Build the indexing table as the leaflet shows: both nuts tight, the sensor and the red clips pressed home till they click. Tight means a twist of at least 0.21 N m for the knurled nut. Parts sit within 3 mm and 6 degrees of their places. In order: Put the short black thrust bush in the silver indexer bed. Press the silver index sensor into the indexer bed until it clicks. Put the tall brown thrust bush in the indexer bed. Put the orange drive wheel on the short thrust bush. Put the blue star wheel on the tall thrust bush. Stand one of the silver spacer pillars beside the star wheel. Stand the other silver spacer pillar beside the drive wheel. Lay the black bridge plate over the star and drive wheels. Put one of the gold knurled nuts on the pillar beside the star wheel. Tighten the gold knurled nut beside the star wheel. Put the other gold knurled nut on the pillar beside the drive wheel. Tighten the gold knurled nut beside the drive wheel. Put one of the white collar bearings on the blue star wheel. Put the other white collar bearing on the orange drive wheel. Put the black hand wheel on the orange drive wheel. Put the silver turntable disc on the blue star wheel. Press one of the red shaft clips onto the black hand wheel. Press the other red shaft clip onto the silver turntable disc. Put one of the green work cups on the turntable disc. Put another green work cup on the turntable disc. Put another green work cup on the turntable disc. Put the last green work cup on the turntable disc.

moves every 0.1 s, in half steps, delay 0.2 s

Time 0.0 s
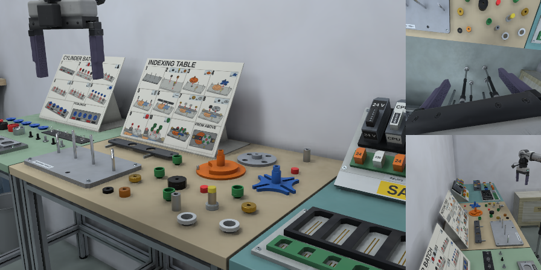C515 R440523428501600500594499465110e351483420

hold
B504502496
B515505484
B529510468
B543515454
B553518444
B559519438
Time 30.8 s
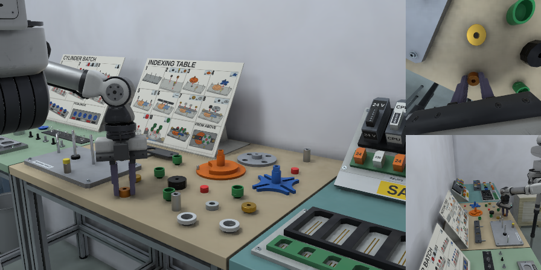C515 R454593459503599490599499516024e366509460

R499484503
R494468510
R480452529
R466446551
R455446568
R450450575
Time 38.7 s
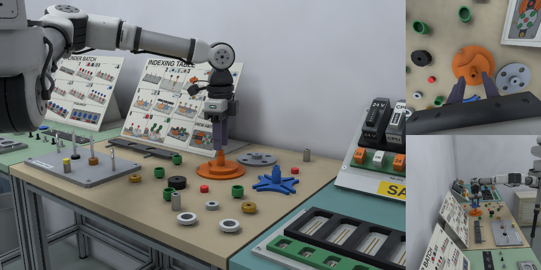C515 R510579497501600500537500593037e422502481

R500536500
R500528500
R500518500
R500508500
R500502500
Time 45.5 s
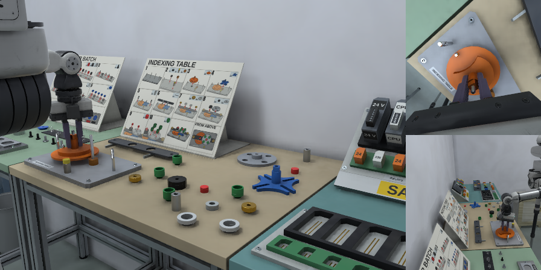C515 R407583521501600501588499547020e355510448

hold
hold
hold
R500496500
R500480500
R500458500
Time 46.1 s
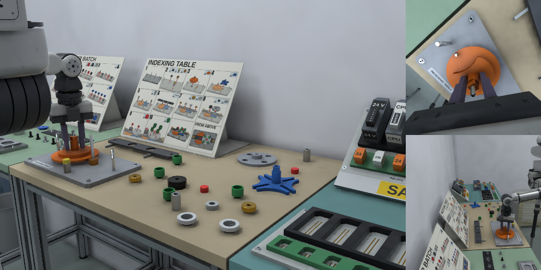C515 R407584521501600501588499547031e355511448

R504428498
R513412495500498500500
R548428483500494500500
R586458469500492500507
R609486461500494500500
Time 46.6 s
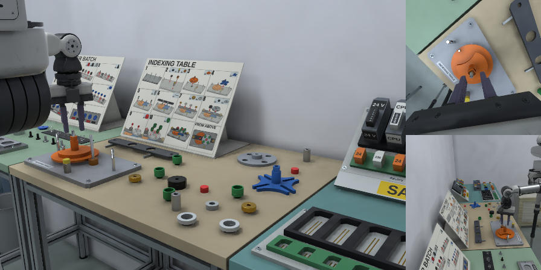C515 R409569520501600501588499548031e355505447

R611498462500494500500
R610504460500492500500
R612506459500492500500
R612508459500492500500
R613508461499492498500
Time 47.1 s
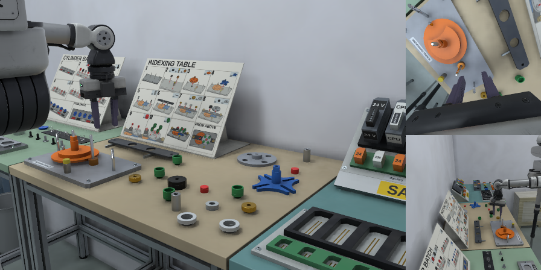C515 R433566511501600501585499553038e363499454

R611508462499492498500
R613508461499494498500
R612508459500494500500
R612506459500492500500
R610506460500492500500
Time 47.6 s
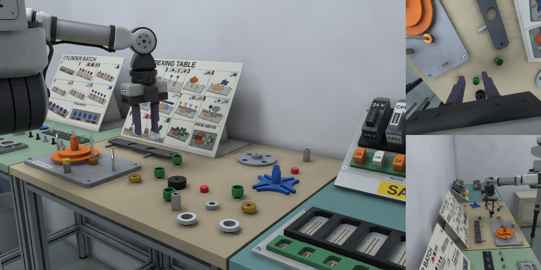C515 R465569500501600500581499559038e379497466

R611506462500492500500
R613508461499492498500
R612508459499492498500e600496527
R612508459502494499500
R612506459502494499500
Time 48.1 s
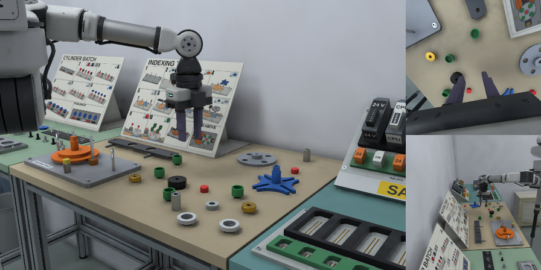C515 R493570489501600500576500565038e402497476

R611508457499492498500
R610506460499492498500
R610510460500492500500
R607514462502494499500
R594520464502494499500
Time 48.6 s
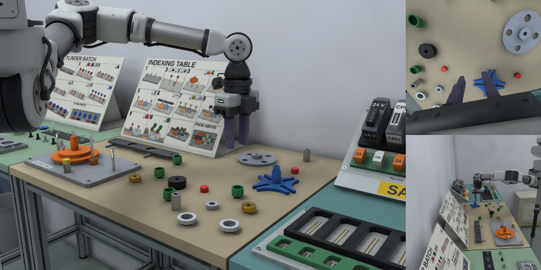C515 R521572479500600500572500570038e429498480

R576524472499494498500
R549524482499494498500
R527524492
R510514497502498499500
hold
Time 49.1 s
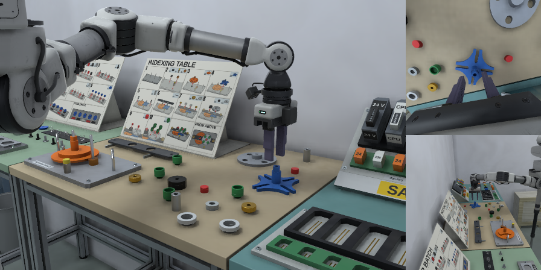C515 R541578471500600499567500574038e451503478

R500500500
hold
hold
R500508500
R501520502
R501532502
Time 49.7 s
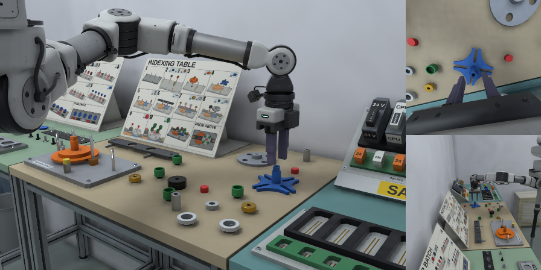C515 R542579471501600500567500574038e453504478

R498540501
R498540501
R500536500
R502526499
R500518500
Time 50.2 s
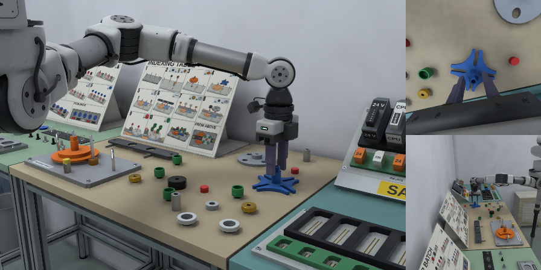C515 R541587471501600500567500574038e453508478

R500508500
hold
hold
R500500500500500500474
hold
hold
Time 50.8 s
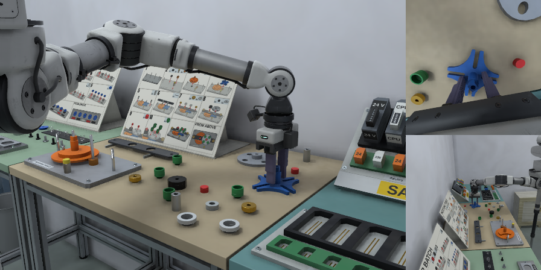C515 R542591471501600500567500574038e454510479

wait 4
R500500500500500500492
hold
hold
R496482502
R490464503500502500500
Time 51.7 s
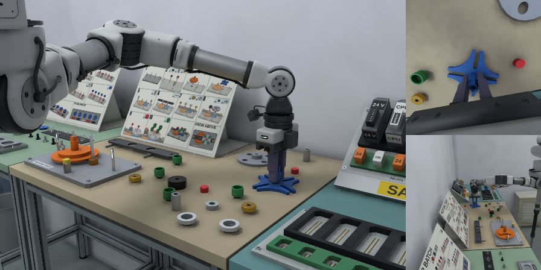C515 R542591471501600500567500574020e454510479

R465444510500506500500
R437440519500508500500
R412446528500508500500
R398460531498508501500
R392470532498508501500
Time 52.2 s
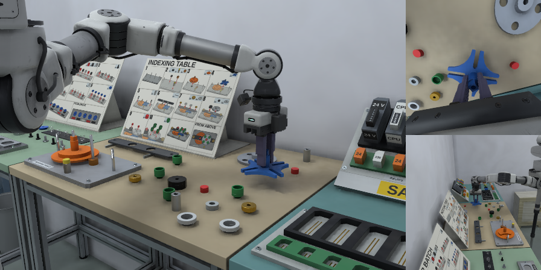C515 R533580474501600500570499571020e446504479

R390476533499508503500
R390480533501508502500
R390482533500508500500
R390482533498508501500e390504483
R390482533499508503500e392520482
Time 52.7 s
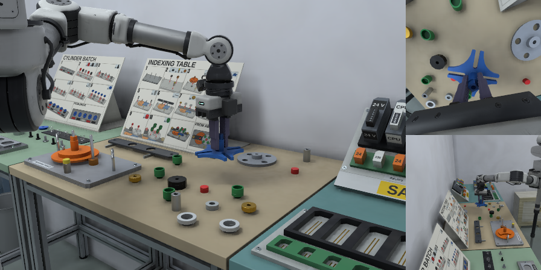C515 R506573482501600500575499566020e419497480

R390484533499508503500e395520475
R390482533500508500500e400502464
R389482534500508500500e405496456
R390480533500508500500
R389482531499508503500
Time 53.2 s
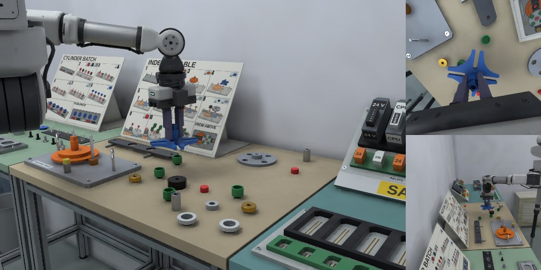C515 R478568491501600500580499560020e392499474

R390482533499508503500
R390482533500508500500
R390482533500508500500
R390484533500508500500
R394490531499508503500
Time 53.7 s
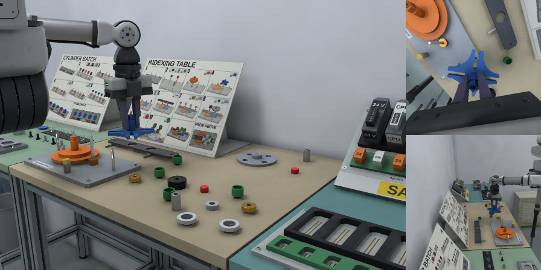C515 R450564499501600500584499554020e370499460

R405498527501508502500
R423504522500508500500
R449512515500506500500
R473518508500504500500
R489514504
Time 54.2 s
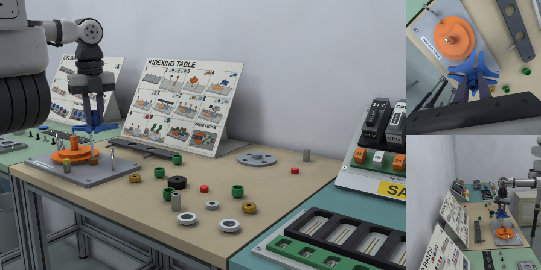C515 R426563507501600500588499548020e357502448

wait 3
R502500499
hold
R503500501
R503500501
hold
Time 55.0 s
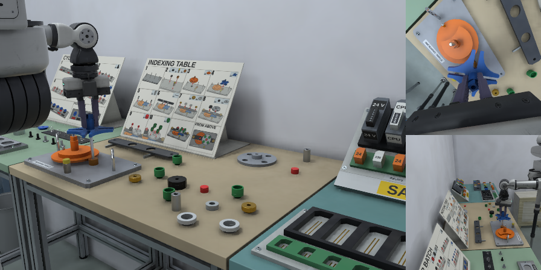C515 R424565507501600501588499547020e356504447

hold
hold
R499504498
R499508498
R499510498
R498508501
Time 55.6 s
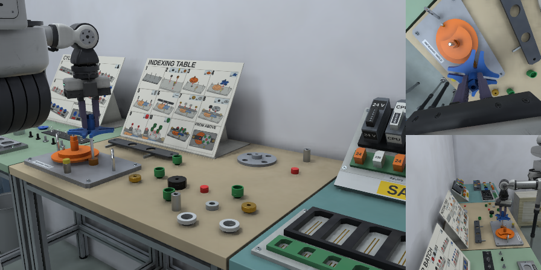C515 R424566507501600501588499547020e356504447

R498508501
R500508500
R502508499
R502508499
hold
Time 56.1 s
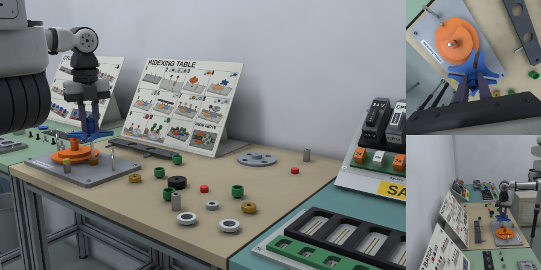C515 R424568507501600501588499547020e355505447

hold
hold
R502512499
R502524499
R502538499
R502546499
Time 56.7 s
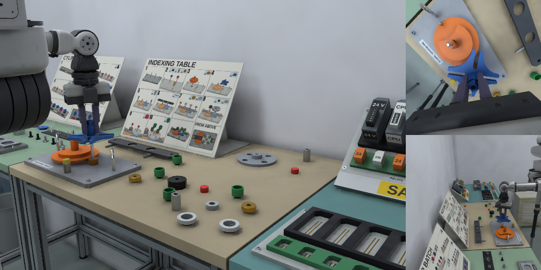C515 R424569507501600501588499547020e355506447

R502548499
R502542499
R502530499
R502520499
hold
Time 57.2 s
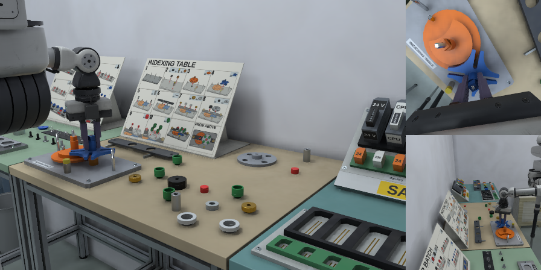C515 R424581507501600501588499547020e355511449

hold
R502500499
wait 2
R502506499
R502510499500502500511
R502508499
hold
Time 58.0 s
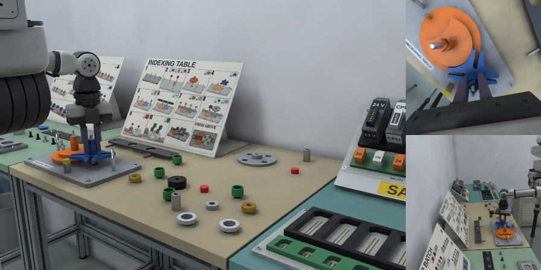C515 R424583507501600501588499547020e355512449

hold
hold
hold
R500498500
R500482500
R500460500
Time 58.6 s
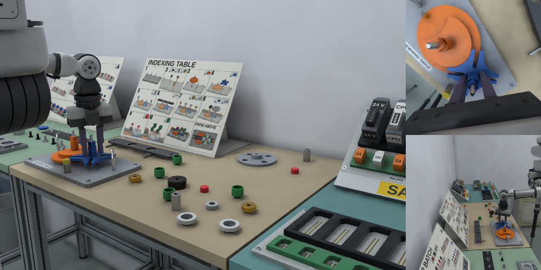C515 R424584507501600501589499546031e355513449

R502430499
R507414492500498500500
R531430465
R557464437500500500505
R575492420
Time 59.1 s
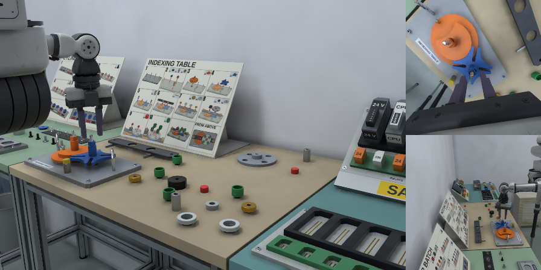C515 R425569506501600501588499547031e355507448

R579506415
R579514415
R577516416497498499500
R577516416
R577516416
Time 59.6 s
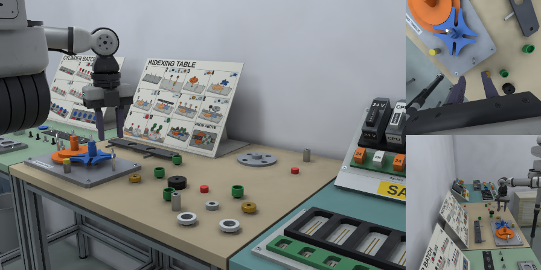C515 R444569485501600501588499547036e359502450

R577514416500500500500
R577514416
R577516416
R577518416
R577520416499498498500
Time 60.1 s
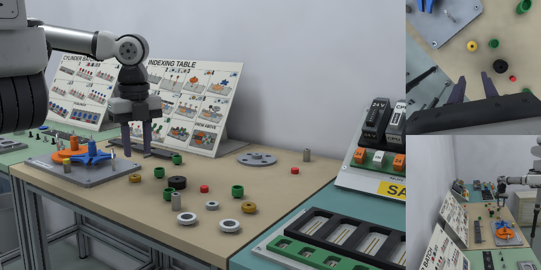C515 R463572464500600500588500548036e372499462

R575522420
R564526430
R552528444
R533528464
R516524480
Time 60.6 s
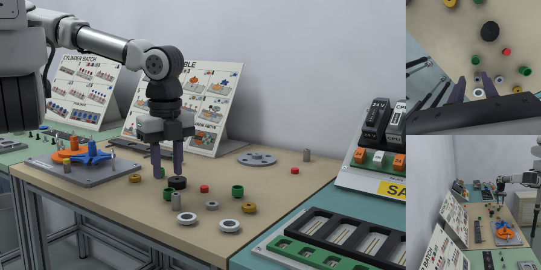C515 R481578444501600500587500549036e396497475

R507514492
hold
hold
hold
hold
hold
